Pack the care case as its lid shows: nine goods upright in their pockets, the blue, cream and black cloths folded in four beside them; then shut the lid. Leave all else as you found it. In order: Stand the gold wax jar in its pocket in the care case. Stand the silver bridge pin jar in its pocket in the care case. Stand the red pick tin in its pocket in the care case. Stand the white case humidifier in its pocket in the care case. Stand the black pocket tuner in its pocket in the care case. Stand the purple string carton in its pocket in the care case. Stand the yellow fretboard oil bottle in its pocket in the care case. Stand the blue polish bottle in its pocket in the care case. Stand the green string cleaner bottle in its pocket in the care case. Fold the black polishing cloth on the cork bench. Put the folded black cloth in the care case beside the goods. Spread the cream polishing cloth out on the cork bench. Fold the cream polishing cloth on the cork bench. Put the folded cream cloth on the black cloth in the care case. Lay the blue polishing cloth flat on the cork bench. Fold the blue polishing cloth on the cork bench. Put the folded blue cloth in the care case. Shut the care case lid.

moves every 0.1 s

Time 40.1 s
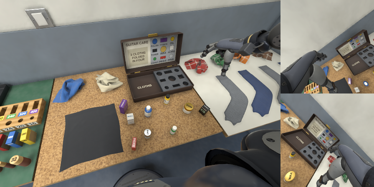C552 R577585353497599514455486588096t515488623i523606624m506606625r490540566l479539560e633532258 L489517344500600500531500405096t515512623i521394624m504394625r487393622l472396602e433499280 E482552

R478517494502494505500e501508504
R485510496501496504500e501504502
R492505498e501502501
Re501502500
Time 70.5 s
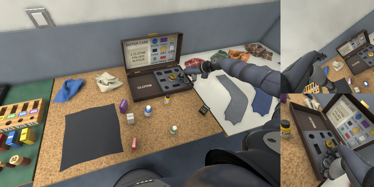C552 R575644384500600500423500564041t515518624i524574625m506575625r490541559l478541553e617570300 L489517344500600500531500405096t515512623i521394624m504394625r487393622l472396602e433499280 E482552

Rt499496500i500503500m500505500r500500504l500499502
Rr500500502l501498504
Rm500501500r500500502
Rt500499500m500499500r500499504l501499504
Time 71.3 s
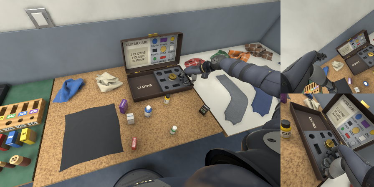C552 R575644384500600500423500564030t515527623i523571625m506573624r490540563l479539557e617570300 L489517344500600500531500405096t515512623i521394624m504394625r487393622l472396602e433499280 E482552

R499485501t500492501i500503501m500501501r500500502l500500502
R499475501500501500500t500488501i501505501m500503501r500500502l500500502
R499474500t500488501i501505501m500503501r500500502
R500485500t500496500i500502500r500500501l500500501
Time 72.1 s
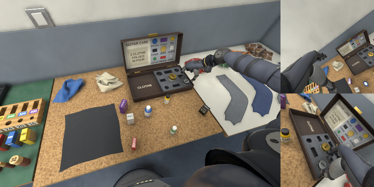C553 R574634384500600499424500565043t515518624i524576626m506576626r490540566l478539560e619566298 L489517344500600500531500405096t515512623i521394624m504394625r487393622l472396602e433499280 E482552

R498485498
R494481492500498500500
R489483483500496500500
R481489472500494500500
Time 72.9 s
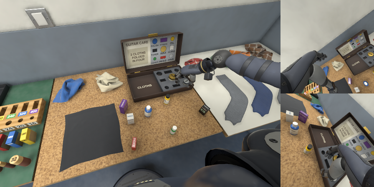C552 R559627362501600501414500551042t515518624i523575626m506576626r490540566l478539560e625560290 L489517344500600500531500405096t515512623i521394624m504394625r487393622l472396602e433499280 E482552

R471499459499491501500t500501500m500499500
R471499459499491500500
R471499459500491500500
R471499459500491500500
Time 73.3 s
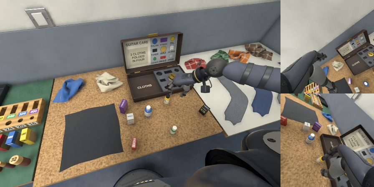C552 R547626345500600501408500540041t515519624i523575626m506575626r490540566l478539560e627558287 L489517344500600500531500405096t515512623i521394624m504394625r487393622l472396602e433499280 E482552

R471500459499491500500
R471499459499491500500
R471499459500491501500
R470500461500490501500
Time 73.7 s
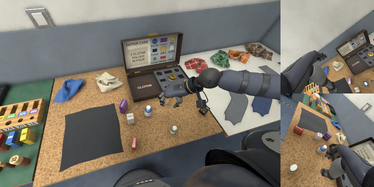C552 R534626327500600501404500527041t515519624i523575626m506575626r490540566l478539560e627558287 L489517344500600500531500405096t515512623i521394624m504394625r487393622l472396602e433499280 E482552

R469501463499491500500i500499500
R469501465499493500500e490512516
R469501468500496500500
R468502470500497500500
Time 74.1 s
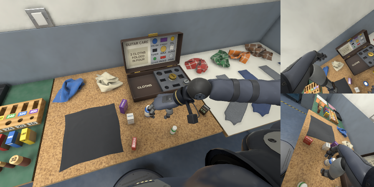C552 R521626313500600500402500518040t515519624i523574626m506575626r490540566l478539560e623564293 L489517344500600500531500405096t515512623i521394624m504394625r487393622l472396602e433499280 E482552

R466503470500496500500t500501500m500499500
R466503471500496500500
R466502472500496500500
R466502472500496500500
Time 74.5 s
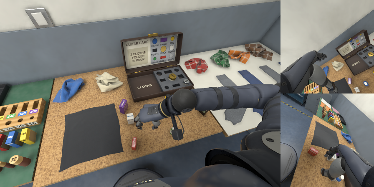C552 R507628301500600500401500512039t515520624i523574626m506574626r490540566l478539560e612575303 L489517344500600500531500405096t515512623i521394624m504394625r487393622l472396602e433499280 E482552

R467503472500496500500i500499500
R470505475500496500500
R476508480500497500500
R485514487500498500500
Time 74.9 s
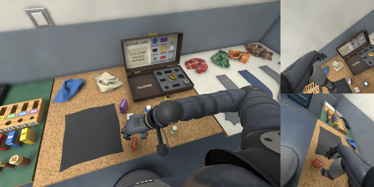C552 R495630291501600500400501507039t515520624i523573626m506574626r490540566l478539560e598588310 L489517344500600500531500405096t515512623i521394624m504394625r487393622l472396602e433499280 E482552

R494517494
R499516498
R500511500
R500506500
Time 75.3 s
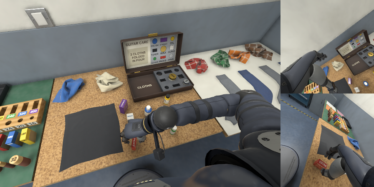C552 R494636290500600500400500507039t515520624i523573626m506574626r490540566l478539560e596592309 L489517344500600500531500405096t515512623i521394624m504394625r487393622l472396602e433499280 E482552

hold
hold
hold
R500503500500501501500t500502500i500499500m500499500
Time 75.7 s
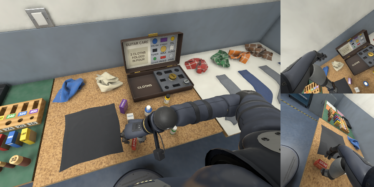C552 R494637290500600500400500507039t515520624i523573626m506574626r490540566l478539560e596592308 L489517344500600500531500405096t515512623i521394624m504394625r487393622l472396602e433499280 E482552

R500506500500502501500t500504500i500497500m500497500
R500511500499503500500t500506499i500496499m500496499
R500514500t499502500i500498500m500498500
R500515500500502500500
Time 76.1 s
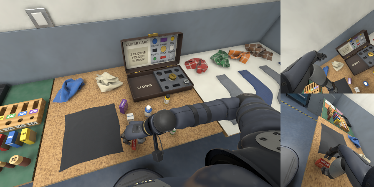C552 R494642291500600499401500510031t515524624i523570625m506570625r490540566l478539560e597594306 L489517344500600500531500405096t515512623i521394624m504394625r487393622l472396602e433499280 E482552

R500514499
R500511499
R500507500
R500504500
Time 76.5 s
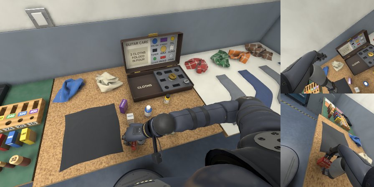C552 R494646290500600500401500511032t515523624i523570626m506571626r490540566l478539560e597596305 L489517344500600500531500405096t515512623i521394624m504394625r487393622l472396602e433499280 E482552

hold
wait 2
Rt500505500i500494500m500494500
hold
Rt500505500i500493500m500494500
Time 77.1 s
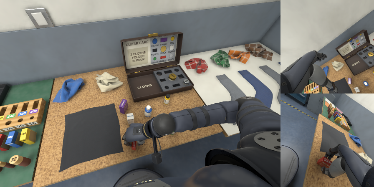C552 R494646290500600500401500511024t515527624i523566626m506566626r490540566l478539560e597596304 L489517344500600500531500405096t515512623i521394624m504394625r487393622l472396602e433499280 E482552

Rt500505500i500493500m500494500
Rt500504500i500494500m500494500
Rt500504500i500493500m500494500
Rt500501499i500497499m500499499
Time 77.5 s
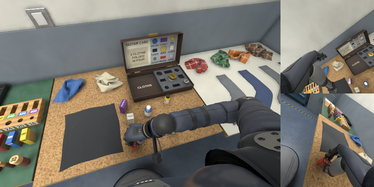C552 R494646290500600500401500511015t515530625i524560626m506560626r490540566l478539560e597596304 L489517344500600500531500405096t515512623i521394624m504394625r487393622l472396602e433499280 E482552

Rt501507498i499496498m500497498r500500499l501500499
Rt501514496i499495497m500495497r500500497l501500497
Rt502517495i499493497m500494497
Rr500500497l501500497
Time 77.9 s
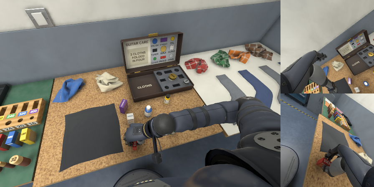C552 R494646290500600500401500511013t515531624i524559625m507560625r490540563l479539557e597596304 L489517344500600500531500405096t515512623i521394624m504394625r487393622l472396602e433499280 E482552

Rt502515496r500500497l501501497
hold
Ri498492498r500500497l500500498
Rr500501497l500500498
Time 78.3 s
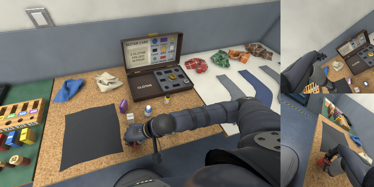C552 R494646290500600500401500511013t515531624i524559626m507560625r490540560l479540554e597596304 L489517344500600500531500405096t515512623i521394624m504394625r487393622l472396602e433499280 E482552

R500496500
R500491500
R500484500r500501498l500501499e499491507
R500477500
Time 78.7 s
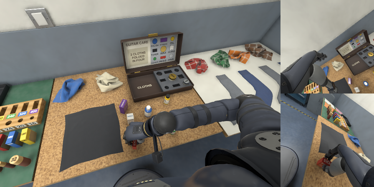C552 R494641290500600500401500511013t515531624i524559626m507560625r490541557l479540552e597595306 L489517344500600500531500405096t515512623i521394624m504394625r487393622l472396602e433499280 E482552

R500472501
R501471502r499501499l500501499
R506475507500501500500
R513481517500504500500
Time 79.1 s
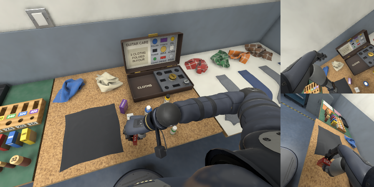C552 R496630293499600500401500512013t515531624i524559626m507560625r490542556l478542551e598589309 L489517344500600500531500405096t515512623i521394624m504394625r487393622l472396602e433499280 E482552

R519486526500507500500
R524490532500509500500
R526492536500509500500
R527493537500509500500
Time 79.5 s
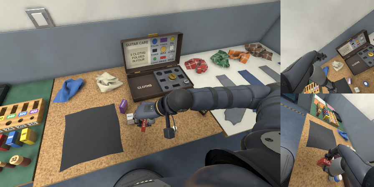C552 R506626307499600500403499525013t515531624i524559626m507560625r490542556l478542551e609579305 L489517344500600500531500405096t515512623i521394624m504394625r487393622l472396602e433499280 E482552

R527492536500509500500
R526492536500509500500
R526493536500509500500
R526494536500509500500
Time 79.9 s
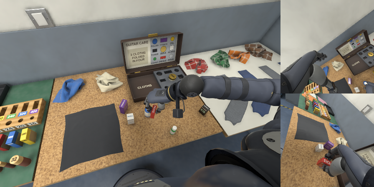C552 R518623322499600500407499538013t515531624i524559626m507560625r490542556l478542551e618569298 L489517344500600500531500405096t515512623i521394624m504394625r487393622l472396602e433499280 E482552

R526495535500510499500
R525497534500512499500
R523499533500515500500
R522500532500516500500
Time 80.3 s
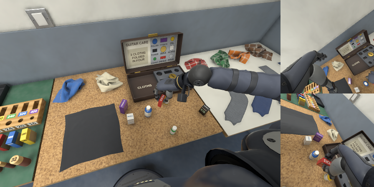C552 R528622336499600499416500555013t515531624i524559626m507560625r490542556l478542551e622564294 L489517344500600500531500405096t515512623i521394624m504394625r487393622l472396602e433499280 E482552

R523501533501517500500
R524501534501517500500
R525501535500517500500
R525501536500517499500
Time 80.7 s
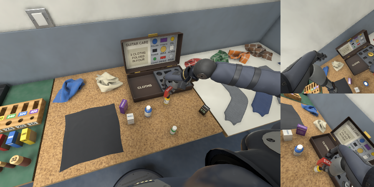C552 R539622351499600500432500574013t515531624i524559626m507560625r490542556l478542551e623563292 L489517344500600500531500405096t515512623i521394624m504394625r487393622l472396602e433499280 E482552

R524502536500518499500
R524502535500518500500
R524501535501517500500
R524501535501517500500
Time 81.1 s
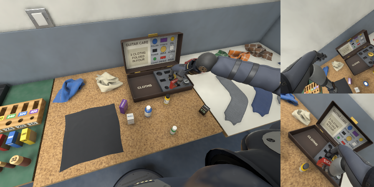C552 R549623366499600500453500588013t515531624i524559626m507560625r490542556l478542551e622564294 L489517344500600500531500405096t515512623i521394624m504394625r487393622l472396602e433499280 E482552

R522501533500517499500e495502508
R520501528500517499500
R515503522501514500500
R512507516500508500500
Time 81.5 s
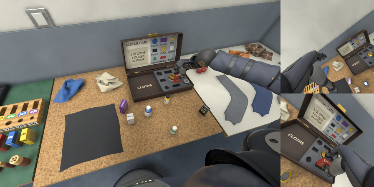C552 R557624377499600500474500597013t515531624i524559626m507560625r490542556l478542551e620565297 L489517344500600500531500405096t515512623i521394624m504394625r487393622l472396602e433499280 E482552

R509511512500503500500
R505515508
R502519504
R500520501
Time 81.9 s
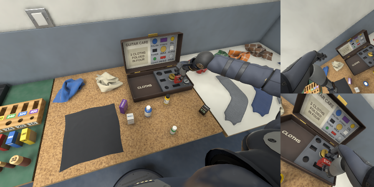C552 R559631381499600499475500597013t515531624i524559626m507560625r490542556l478542551e619567298 L489517344500600500531500405096t515512623i521394624m504394625r487393622l472396602e433499280 E482552

R500518500
R500514499
R500508499
hold
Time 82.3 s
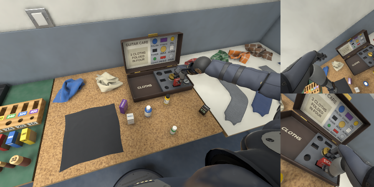C552 R559636380499600500475500597013t515531624i524559626m507560625r490542556l478542551e618569298 L489517344500600500531500405096t515512623i521394624m504394625r487393622l472396602e433499280 E482552

hold
R500500500
hold
R500500500500501500500
R499500499500502500500
R499501499
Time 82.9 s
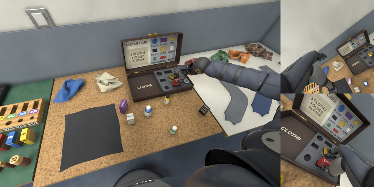C552 R559637380499600500477500597013t515531624i524559626m507560625r490542556l478542551e618570298 L489517344500600500531500405096t515512623i521394624m504394625r487393622l472396602e433499280 E482552

R499501499
R500503500
R500505500
R500507500
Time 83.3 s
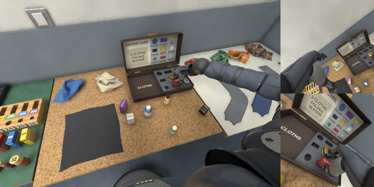C552 R559638380499600500477500597013t515531624i524559626m507560625r490542556l478542551e618570299 L489517344500600500531500405096t515512623i521394624m504394625r487393622l472396602e433499280 E482552

R500507499
R500507499
R499507500
R499507500
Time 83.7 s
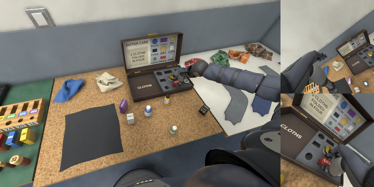C552 R559641380499600500477500597013t515531624i524559626m507560625r490542556l478542551e617571299 L489517344500600500531500405096t515512623i521394624m504394625r487393622l472396602e433499280 E482552

R500507500i499491497m499495499r500501499
R500506500
hold
hold
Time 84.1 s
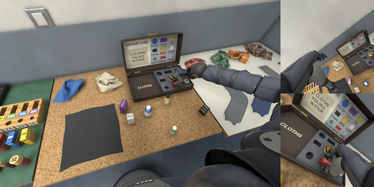C552 R559643380499600500477500597013t515532624i524559626m506561626r490543556l478542551e617572299 L489517344500600500531500405096t515512623i521394624m504394625r487393622l472396602e433499280 E482552

hold
Rt501507498i499496499m500497499
Rt500501500i500499500m500499500
Rt500498500i500501500m500502500
Rt500497500i500503500m500503500
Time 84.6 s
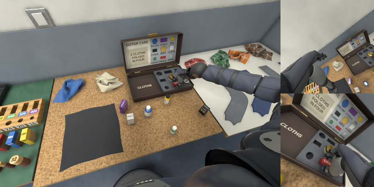C552 R559643380499600500477500597017t515529625i524560626m506562626r490543556l478542551e617572299 L489517344500600500531500405096t515512623i521394624m504394625r487393622l472396602e433499280 E482552

Rt500497500i500504500m500504500
Rt500494500i500509500m500507500r500499502l500499501
Rt500497500i500507499m500505499r501497503l501497503
Rr500498506l501498505
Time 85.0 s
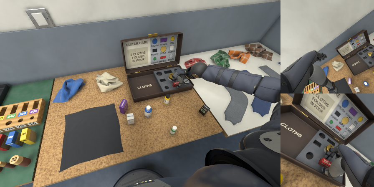C552 R559643380499600500477500597028t515525625i524568626m506567625r490541558l478539553e617572299 L489517344500600500531500405096t515512623i521394624m504394625r487393622l472396602e433499280 E482552

Ri499501500r500499504
Rl500500502
Rr500500502l500500502
hold
Rr500500502
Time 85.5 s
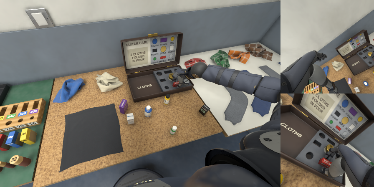C552 R559643380499600500477500597028t515525625i523569626m506568625r490540563l478539557e617572299 L489517344500600500531500405096t515512623i521394624m504394625r487393622l472396602e433499280 E482552

Rm501502501r500500502l501500502
Rr500500502
R500496500r500500502
R500489500r500500502l500500501
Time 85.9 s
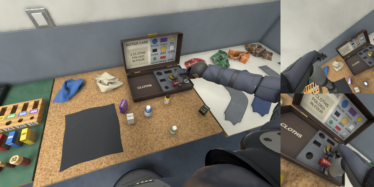C552 R559642380499600500477500597029t515525625i523569626m507569626r490540565l479539559e617572299 L489517344500600500531500405096t515512623i521394624m504394625r487393622l472396602e433499280 E482552

R500480500m500501500
R499471500
R496468497t500499500
R491470492
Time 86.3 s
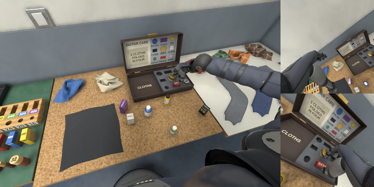C552 R558631380499600500477500597029t515525624i523569626m507570626r490540566l479539560e618569298 L489517344500600500531500405096t515512623i521394624m504394625r487393622l472396602e433499280 E482552

R480479483500501500500t500498500i500502500m500501500
R469490475e497500504
R461498469500501499500t501497500i500503500m500502500e493504508
R459500467
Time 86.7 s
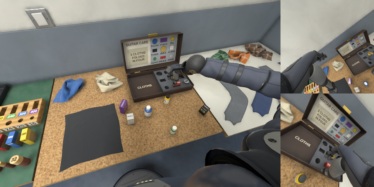C552 R544627368500600500478500598034t515522625i523571626m507571626r490540566l479539560e618568299 L489517344500600500531500405096t515512623i521394624m504394625r487393622l472396602e433499280 E482552

R459500467500501500500t500497500i500503500m499503500
R459501466499501500500
R459500466499501500500t500498500i500502500m500503500
R459500467
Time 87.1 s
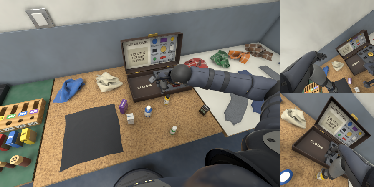C552 R527627354500600500480500598039t515520625i523574626m506574626r490540566l479539560e611575305 L489517344500600500531500405096t515512623i521394624m504394625r487393622l472396602e433499280 E482552

R459500467500501500500t500498500i500502500m500502500
R459500467t500498500e468519520
R459500467500501500500t500497500i500502499m500502499e463519520
R459500467e459521518
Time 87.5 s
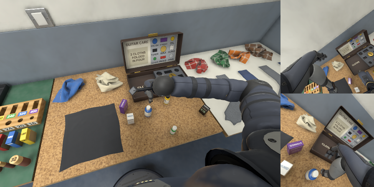C552 R509626340500600500481500598044t515517624i523576625m506576625r490540566l479539560e598583313 L489517344500600500531500405096t515512623i521394624m504394625r487393622l472396602e433499280 E482552

R459501466500501499500t500497500i500503500m500502500e454522516
R460500466i500502500m500502500e450521514
R462501469500501500500t500498500i500502500m500502500e452519510
R466503473
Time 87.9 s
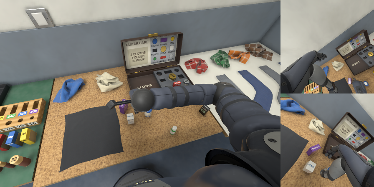C552 R493627327500600501483499599048t515515624i524578625m506579625r490540566l479539560e578592319 L489517344500600500531500405096t515512623i521394624m504394625r487393622l472396602e433499280 E482552

R476508480i500501500m500501500
R487515488
R495518495
R499515499
